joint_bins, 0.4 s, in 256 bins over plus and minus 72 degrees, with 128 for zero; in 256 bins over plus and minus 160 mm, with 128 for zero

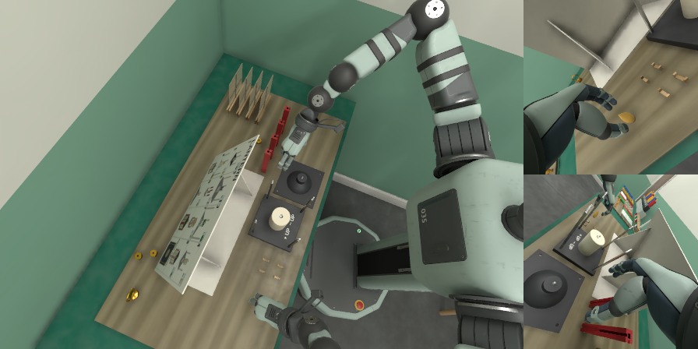R joints 138 57 29 120 25 -14 -90, 440 -209 161, 0 -1 -100, 48 88 -1, 78, tips 13 -6 104, 20 84 105, 6 85 105, -8 34 55. L joints 126 30 10 126 3 32 -40, 452 211 62, 1 0 -100, -97 24 -1, 37, tips 12 -15 105, 20 -64 106, 5 -64 106, -8 -34 55. Torso joints 725. Base. Camera 540 168 880, -2 -39 -92, -99 -14 8

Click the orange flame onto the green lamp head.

128 128 128 128 128 128 128 247 128 128 128 128 128 128 128 128 128 128 128 128 119 128 129 124 124 130 125 54 128 124 128 128 134 128 128 134 128 128 128 128 128 128 128 128
